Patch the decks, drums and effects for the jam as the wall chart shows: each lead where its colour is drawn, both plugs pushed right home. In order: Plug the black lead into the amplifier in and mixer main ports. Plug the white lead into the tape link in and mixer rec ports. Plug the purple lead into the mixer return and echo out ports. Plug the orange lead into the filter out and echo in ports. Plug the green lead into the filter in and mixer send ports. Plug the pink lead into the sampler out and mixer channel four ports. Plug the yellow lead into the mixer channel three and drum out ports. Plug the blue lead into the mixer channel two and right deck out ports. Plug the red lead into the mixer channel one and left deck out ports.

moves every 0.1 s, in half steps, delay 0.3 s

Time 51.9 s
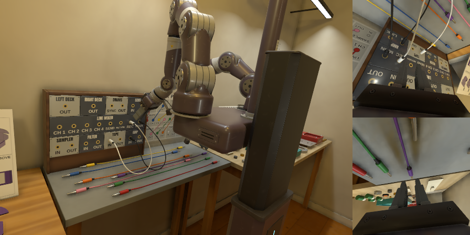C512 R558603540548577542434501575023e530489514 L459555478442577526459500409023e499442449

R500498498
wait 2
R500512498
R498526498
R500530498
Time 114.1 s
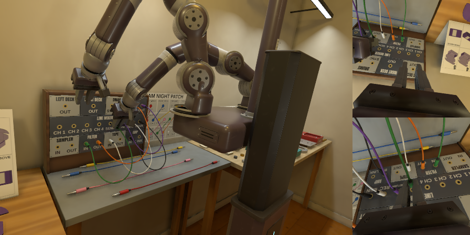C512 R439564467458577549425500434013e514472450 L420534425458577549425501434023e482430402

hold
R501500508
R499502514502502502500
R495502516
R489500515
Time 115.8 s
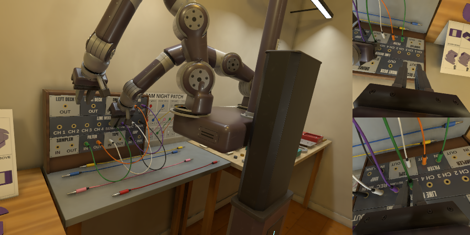C512 R435564473458576549424500435013e512475453 L420534425458577549425500434023e482430402

R478498526
R484498521
hold
hold
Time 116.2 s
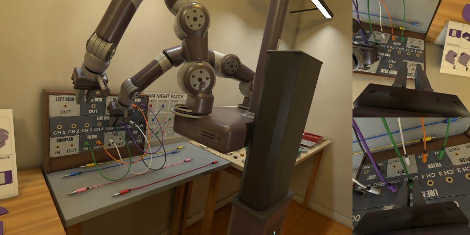C512 R433564476459577549424500435013e511477456 L421533424458577549425500434023e482430402

hold
R493496509
R500494502504500504515
R500494502502500502510
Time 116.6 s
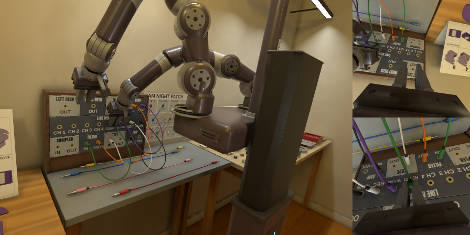C512 R432565476459577548424500435013e511477456 L421533424458576549425501434023e482430402

R500496502 L502498502
hold
R506492495
R515470487
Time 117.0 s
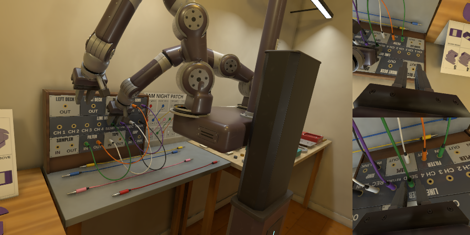C512 R432564477458577549424500435023e511476456 L420534425458577549425501434023e482430402

R526444480
R534418475500504500500
R540404477500512500500
R549404488500524500500
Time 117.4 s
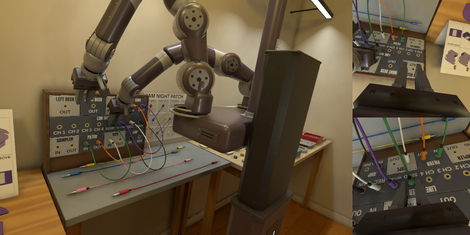C512 R434560475458576549424500435023e512474455 L420534425458577549425501434023e482430402

R560412503500534500500
R574436526500538498500
R584460551500540498500 L504498502
R589480566500540498500 L511498513500496500500
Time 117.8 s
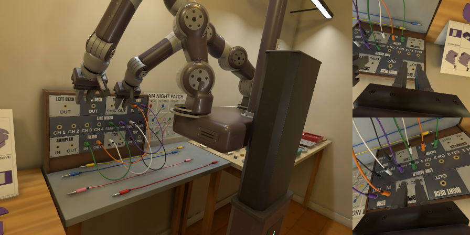C512 R442541471463576554417499444023e520459453 L420534425458577549425501434023e482430402

R590492570500540498500 L518498528500492500500
R592496572500540500500 L525496540500490502500
R592498572500540498500 L530498545500488502500
R590500572500540498500 L534498549500488500500
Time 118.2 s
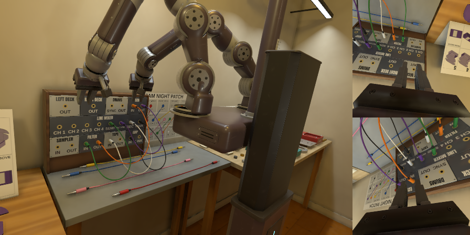C512 R460533481480576562405500469023e527449455 L421534426457577548426501433023e482430403

R590502570500542498500 L536498551502486500500
R591510566500542498500 L534498553502486500500
R591522560500540500500 L536498551500486500500
R588540548500540500500 L536498551500486500500
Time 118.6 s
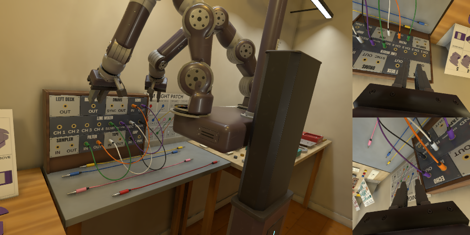C512 R479533496498576565400500498023e532443462 L427534436452577543433500426023e488428408

R584560533500540498500 L536498553502486500500e531502519
R573576516500538498500 L536498553502486498500e520498520
R564586505500538500500e477526508 L536498553502486498500e523502518
R560588499500538500500e452554516 L534498555502486498500
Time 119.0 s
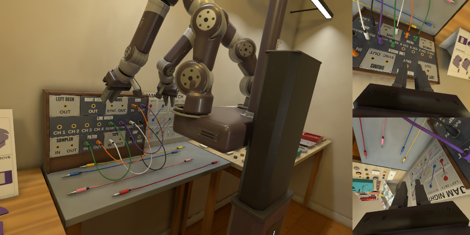C512 R498540507517577562404500527023e533442469 L435533448447576537442499419023e497429413

R556590497500538500500e448562518 L536498555502486500500e506500529
R556592497500538500500e454566520 L532498549502486500500e503500530
R558594497498536500500e460568523 L529498543502488498500e503500512
R554592497498528502500e481536516 L523496534502490500500e500496528
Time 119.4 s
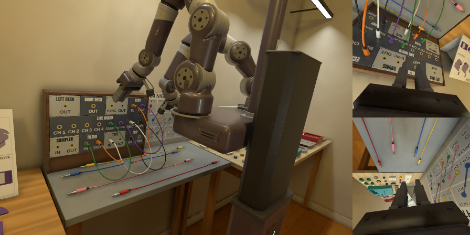C512 R512559508535576555416500554023e525452473 L442533459444577531451500413023e501429418

R550594496500520502500e470574518 L520498526500494500500e496496518
R540598497500510500500e483546509 Le499498514
R532598497e475586508 L504498502e498498502
R520584496500500500500 L502498500502500500500e500500500
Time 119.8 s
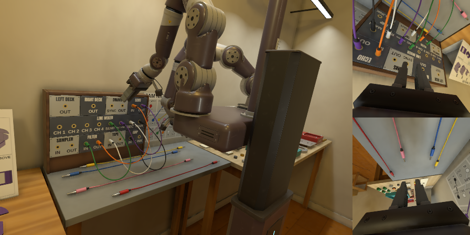C512 R523580507547577544431500572023e516467477 L447534467441577526459500409023e502428424

R510564497
R504534498
R502510500
hold
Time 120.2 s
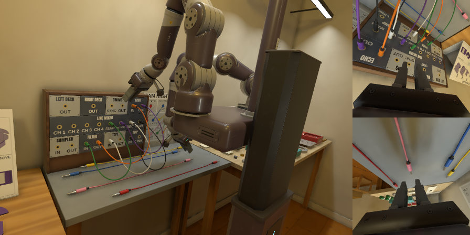C512 R530600507549576543434501575023e511485479 L448534469441577526459500409023e502428426

hold
hold
hold
hold
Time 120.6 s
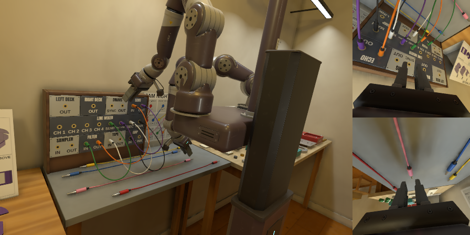C512 R530603507548576543433500575023e510489479 L448534469441577526459500409023e502428426

L504496498
hold
hold
R500512498
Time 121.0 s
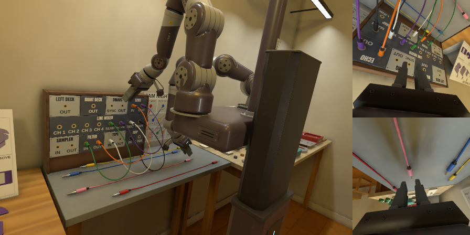C512 R530603507548576543433500574023e510489479 L448534469441577526459500409023e502428426

R500526498
R500530498
R500528498
R500524498
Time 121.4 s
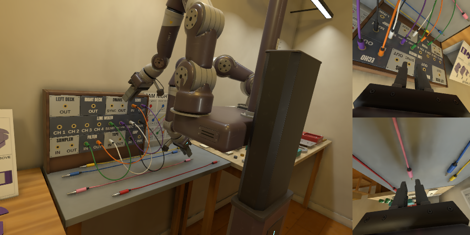C512 R529605507548576543433500574023e510490479 L448533468441577526459500409023e502428426

R502518498
R502510500
hold
hold
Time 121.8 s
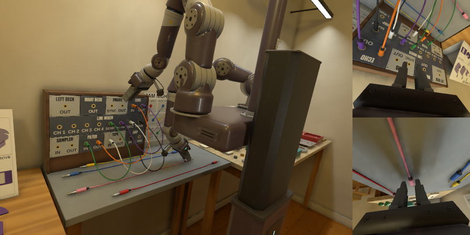C512 R529611506549576543433500575023e509497479 L448534468441577526459500409023e502428426

R502498498500500502478
hold
hold
hold
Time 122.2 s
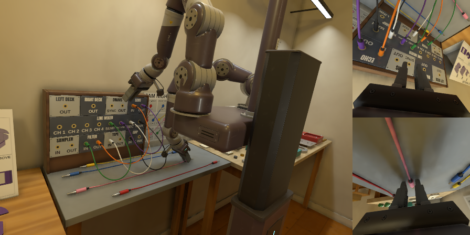C512 R529612507548576543433500574023e509498479 L448534469441577526459500409023e502428426

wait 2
R511472507
R521446518
R536432531
R550430544
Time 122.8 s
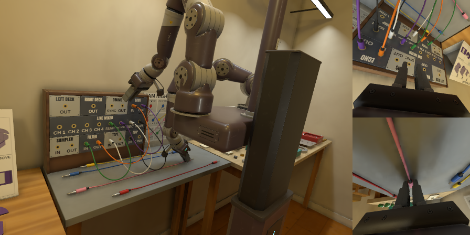C512 R529612506548577543433500574013e509498479 L448534469441577526459500409023e502428426

R558430551
R560430553
R560430553
R560432551 L506498501500498500500
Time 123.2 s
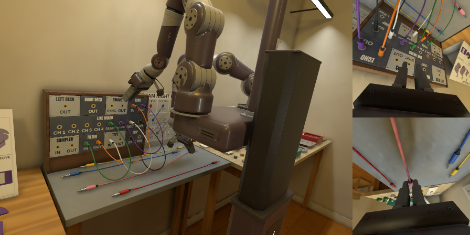C512 R536598513547577543433500574013e513484486 L448534468441577527459500409023e502428426

R562432551 L529498512500488500500
R560432553 L556498527500478500500
R560432555 L577500537500472500500
R560432553 L591500544500466500500
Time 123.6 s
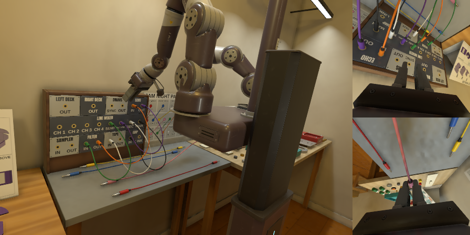C512 R549584524547577542433500574013e523469497 L448534469441577526459500409023e502428426

R560430553 L597500544500464498500
R560430553 L599500542500464498500
R560430551 L597500542502464498500
R558432551 L597504542502464498500
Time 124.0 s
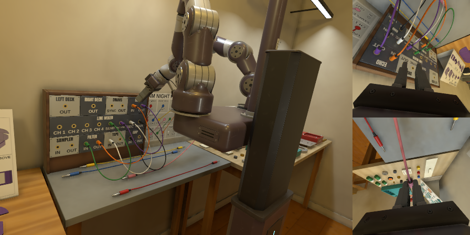C512 R561569535547577542433500574013e538455506 L463533476437576513479500402023e508428436

R556432551 L595520538500464498500
R554434549 L588540533500462498500
R545444540 L567568520500462498500
R532458531 L544592504500462498500
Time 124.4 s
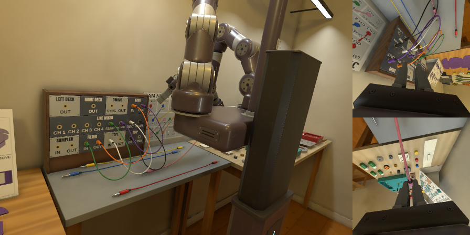C512 R574555546547577543433500574013e556442508 L485534485435576496507501400023e519432447

R517474517 L521604492500462498500
L509606485502464498500
L504608480502464498500
L504608480502464498500
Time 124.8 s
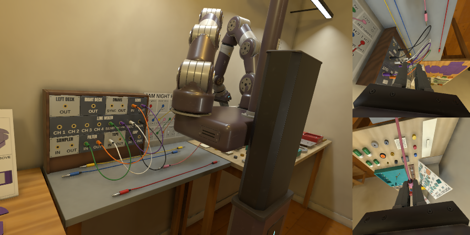C512 R584543556547577543433500574013e567434506 L500547490439576477535500406023e527446463

L505610484502470498500
L503610486502480500500
L501608488502490500500
L501602490502496498500
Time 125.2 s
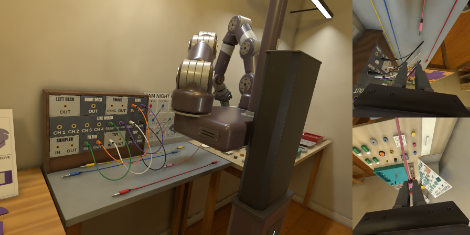C512 R585542556548577543433500574013e568434505 L502571486448576461559500419023e527465476

L501588492
L498566496
L498536498
L498512498
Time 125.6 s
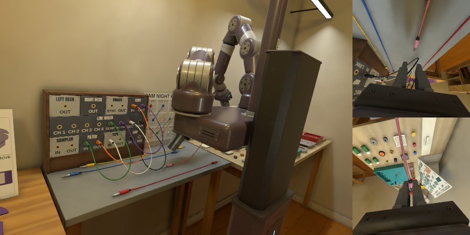C512 R585542556548577543433500574013e568434505 L503594484452576456567499425023e527486483

hold
hold
L498498498502500500500
hold
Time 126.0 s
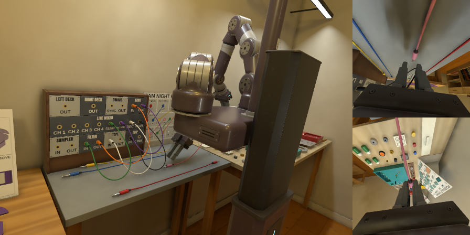C512 R585542556548577543433500575013e568434506 L503603484452576456567499425023e528494484

R498498496
R497498494
hold
R498498496
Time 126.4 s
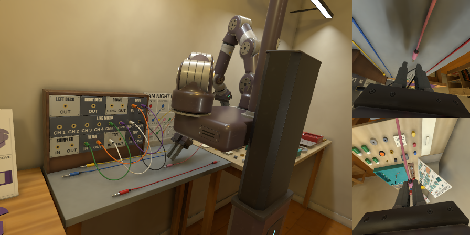C512 R585542556548577543433500575013e568434506 L503603484452576457567500425023e527494484

hold
hold
L504512494500498500500
L509526493
L509530493500498500500
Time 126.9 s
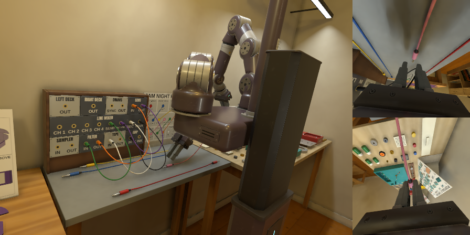C512 R584542556548577543433500575013e568434505 L503603484452576457567500425023e527494484

L504528496
L502526496
L500520496
L500510498
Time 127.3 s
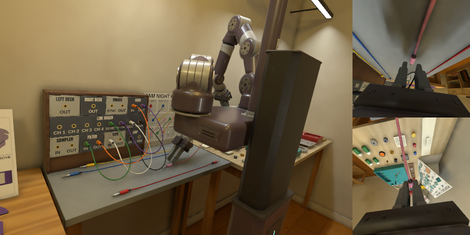C512 R584542556548577543433500575013e568434505 L504608483452576456568500426023e528498484

hold
hold
L500498498500500500478
hold
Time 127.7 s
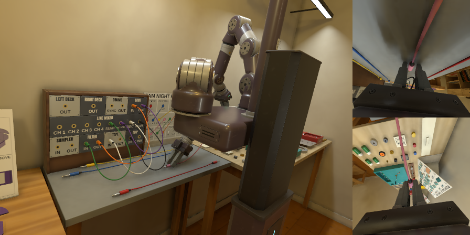C512 R584542556548577543433500575013e568434505 L504612483452576456568500426023e528503484

hold
hold
hold
hold
